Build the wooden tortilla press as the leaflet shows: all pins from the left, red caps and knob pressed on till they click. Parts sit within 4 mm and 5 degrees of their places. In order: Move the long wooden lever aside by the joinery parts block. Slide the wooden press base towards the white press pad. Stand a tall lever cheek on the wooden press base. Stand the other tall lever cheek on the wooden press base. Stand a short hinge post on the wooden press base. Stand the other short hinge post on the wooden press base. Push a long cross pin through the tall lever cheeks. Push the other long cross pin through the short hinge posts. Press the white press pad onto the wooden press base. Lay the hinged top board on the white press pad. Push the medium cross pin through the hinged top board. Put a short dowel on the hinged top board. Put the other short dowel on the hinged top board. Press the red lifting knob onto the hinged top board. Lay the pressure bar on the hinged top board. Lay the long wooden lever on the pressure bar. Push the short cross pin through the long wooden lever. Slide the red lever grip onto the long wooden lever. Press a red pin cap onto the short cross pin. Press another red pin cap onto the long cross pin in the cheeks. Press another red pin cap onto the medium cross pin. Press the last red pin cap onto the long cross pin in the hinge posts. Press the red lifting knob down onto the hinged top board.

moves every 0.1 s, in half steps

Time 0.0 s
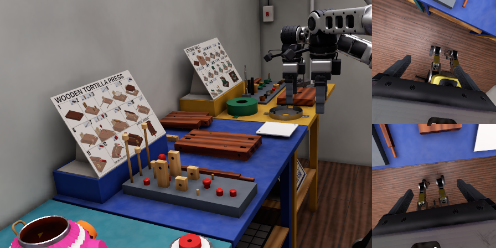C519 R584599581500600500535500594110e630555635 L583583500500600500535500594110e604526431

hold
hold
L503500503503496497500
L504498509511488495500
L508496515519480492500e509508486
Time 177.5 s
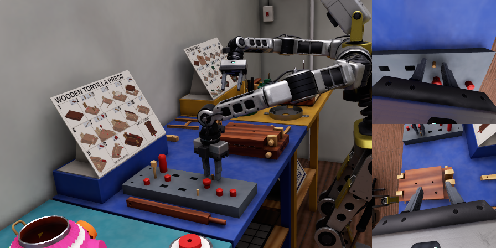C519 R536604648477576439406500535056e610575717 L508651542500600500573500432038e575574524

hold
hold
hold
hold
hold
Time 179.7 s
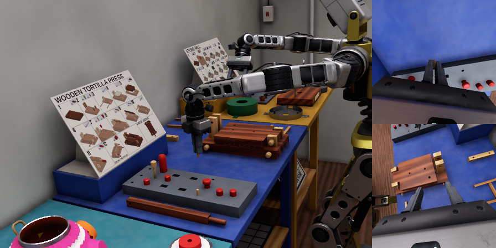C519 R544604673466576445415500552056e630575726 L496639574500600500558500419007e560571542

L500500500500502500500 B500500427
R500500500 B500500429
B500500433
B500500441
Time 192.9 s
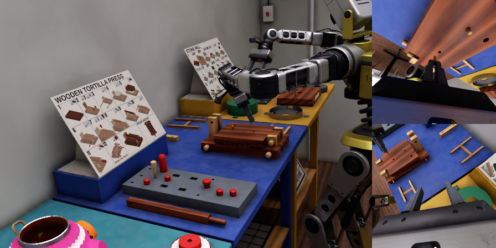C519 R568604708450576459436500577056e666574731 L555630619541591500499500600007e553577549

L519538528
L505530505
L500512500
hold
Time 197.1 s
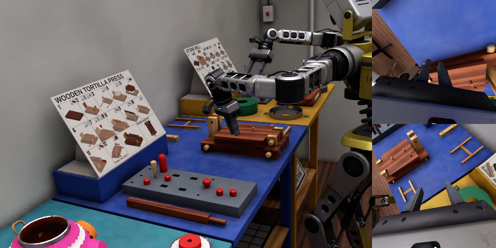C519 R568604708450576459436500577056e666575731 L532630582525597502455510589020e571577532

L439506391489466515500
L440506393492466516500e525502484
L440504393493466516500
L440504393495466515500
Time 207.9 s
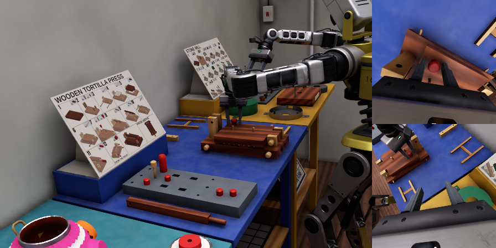C519 R568604708450576459436500577056e666574731 L538641645499600501598501479039e542582573

R523502517506500492500 L502468500500502498515
R547504540514500482500 L502436501500500498500
R572504561522500472500 L499420502500494502500
R586506570527500467500e529458508 L487424505503484505500
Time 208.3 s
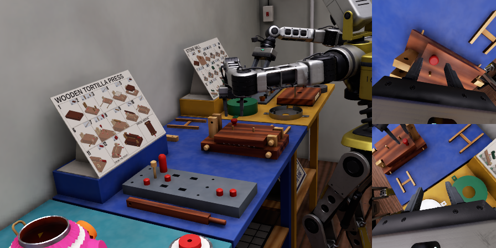C519 R577605716460585467436500577056e670571732 L538630645499600501598501480054e542579573

R574504563524500472500 L447448512507466511500
R554502545516500480500 L410472521511452514500
R526504523507500488500 L389490526514446515500
R508502506 L387498525516446517500
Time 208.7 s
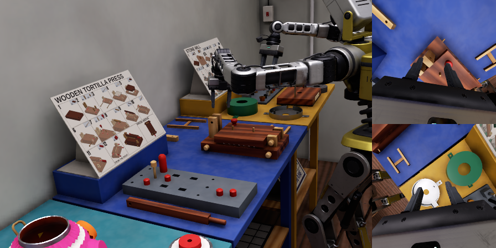C519 R589606726473594478437500577056e675566733 L522622649489599507599510512054e541578576

L387504525520446516500
L387508527522446515500e493502524
L389520526524446513500e494502528
L393530525526448512500
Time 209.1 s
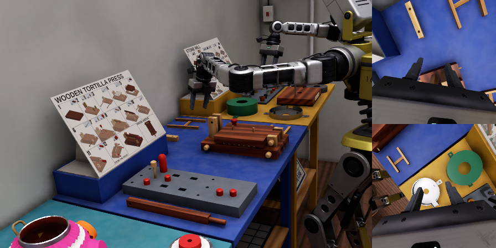C519 R589606726474594478436500577056e674566733 L498624655475596514584514552054e540579581

L398546522526448512500
L404558521527450512500
L412568521529454512500
L420572519527460510500
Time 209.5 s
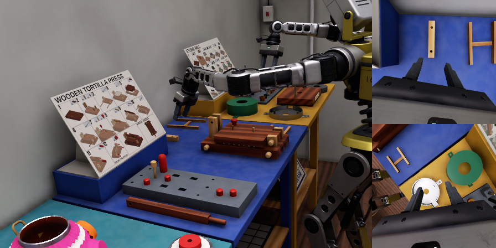C519 R589606726474594478436500577056e674566733 L477636659461590521559506581054e539584589

L444564513518472506500
L467550510511486504500
L487528505
hold
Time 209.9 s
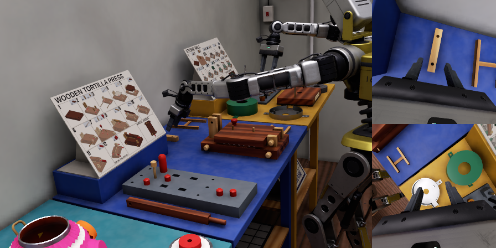C519 R589606726474594478436500577056e674566733 L469646662456587524547500588054e540589594

hold
hold
hold
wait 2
L497518503500498500500
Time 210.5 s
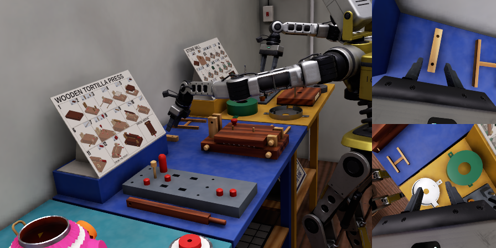C519 R589606726474594478436500577056e674566733 L469646662456587524547500588054e540590594

L493536504
L489548507500498500500
L489548505
L493540506
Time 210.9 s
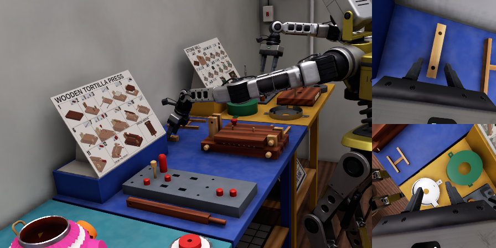C519 R589606726474594478436500577056e674566733 L467657663456587523546500589054e541594599

L495526503
L496512501
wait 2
L500500500
L500500500500500500460
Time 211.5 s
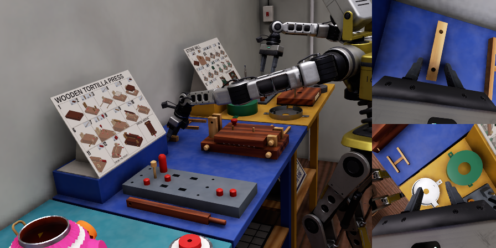C519 R589606726474594478436500577056e674566733 L466659663456587523546500589054e541596602

L500500500500500500460
L500500500500500500460
L500500500500500500477
hold
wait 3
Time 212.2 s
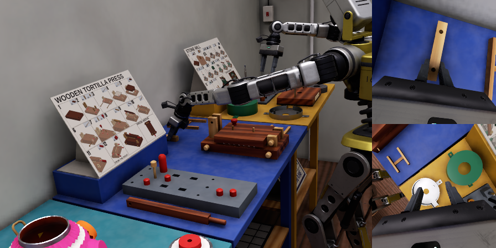C519 R589606726474594478436500577056e674566733 L466659663456587523546500589023e541596602

R500472500 L500480500
R500448500 L502460501e493476489
R500440500 L514438507500498500500e492468481
R500448500 L530430514e492468475
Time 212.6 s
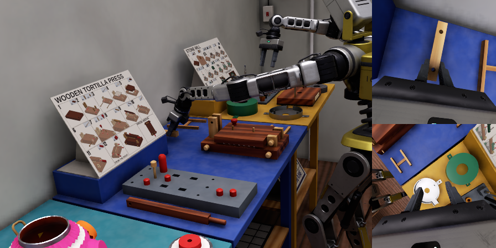C519 R589597726474594478436500577056e673562732 L467651664455587523546500589023e540591599

R500470500 L551424523500496500500e492464473
L567422531500492500500
R500500500 L576424535500492498500
L579426537500492498500
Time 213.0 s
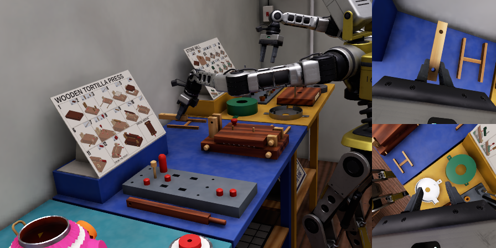C519 R589593726474594478436500577056e673560731 L480635670455587521542500591023e539584595

L579426537500492500500
L579426539500492500500
L581426538500492498500
Re500500500 L581426538500494498500e501466533
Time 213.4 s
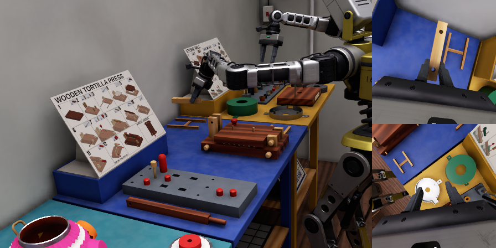C519 R589593726474594478436500577056e673560731 L497619678454587518536500593023e539579598

L579426539500494500500
L579426539500492500500
L581426538500492500500
L577428537500494500500
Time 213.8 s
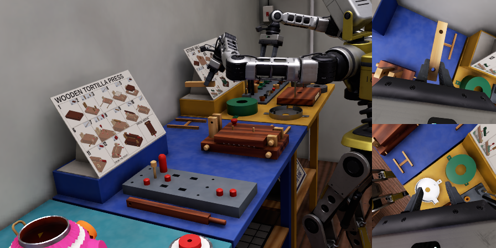C519 R589593726474594478436500577056e673560731 L514603686452587516531500595023e540572607

L560444529500494500500
L541462519
L521482510
L507492503
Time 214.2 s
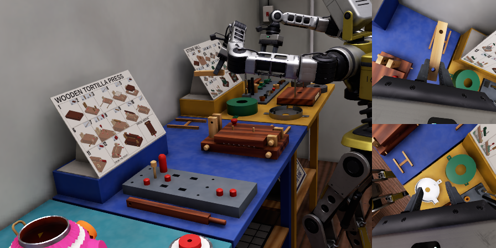C519 R589593726474594478436500577056e673560731 L524594690452587514528500596023e542568614

hold
L500500500
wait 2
B500500497
B500500490
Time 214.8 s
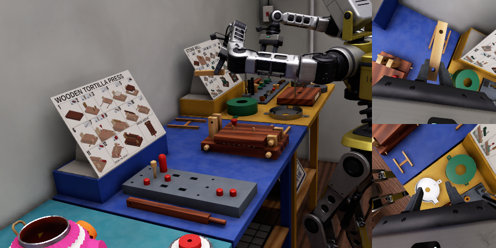C519 R589593726474594478437500577056e673560731 L524594690452587515529500596023e542568614

B500500479
R502500501 L500500502 B500500468
L501500504 B500500458
B500500449
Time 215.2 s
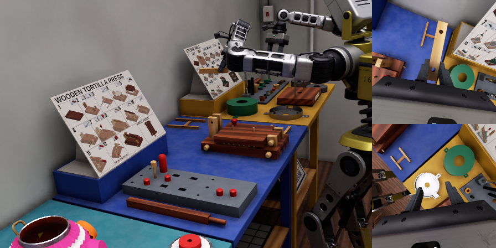C519 R599593732472594481444500583056e683560730 L531594703454587519537500593023e543568625

L502500501 B500500440
R502500501 B500500433
B500500428
R502500500 B500500424
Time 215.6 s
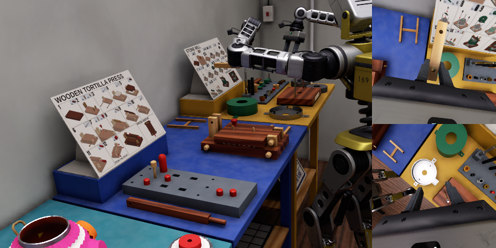C519 R623593743469594486461500592056e705560724 L550594727458587527554500584023e546568649

L500498500 B500500421
B500500420
B500500421
B500500424
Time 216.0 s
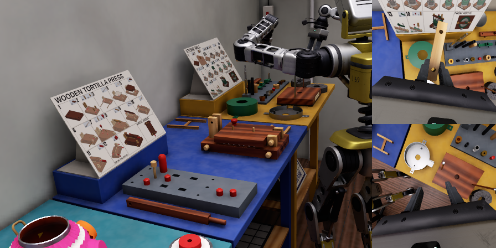C519 R653593749466594494484500599056e729560712 L579594751466587536573500569023e557568676

L500500500 B500500428
B500500433
B500500440
B500500448
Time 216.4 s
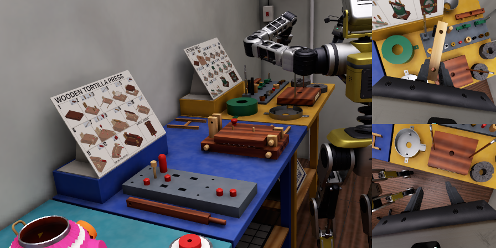C519 R680593749466594501504500600056e746560697 L608594766474587543585500553023e571568697

R498500500 L498500499 B500500458
B500500468
B500500478
R498500500 L498500499 B500500489
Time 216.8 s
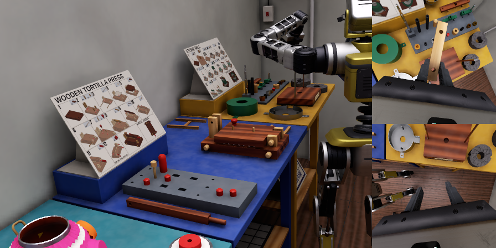C519 R693593746466594505514500599056e753560688 L623594771478587545590500544023e579568706

R496500501 L496500499 B497500498
B490500501
L500498498 B480500501
B470500500
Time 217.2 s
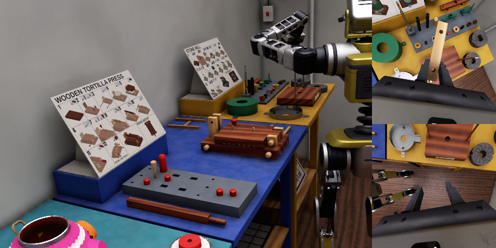C519 R692594743466594504515501599056e753560684 L622594767479587545590500543023e578568702

B461500500
B453500500
B447500500
B441500501
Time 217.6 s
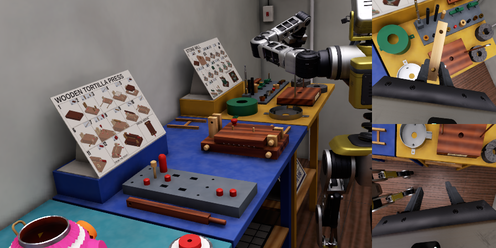C519 R689593723466594505515500599056e750560665 L620594747479587545590500543023e575568683

B437500501
B433500501
B431500500
B431500500
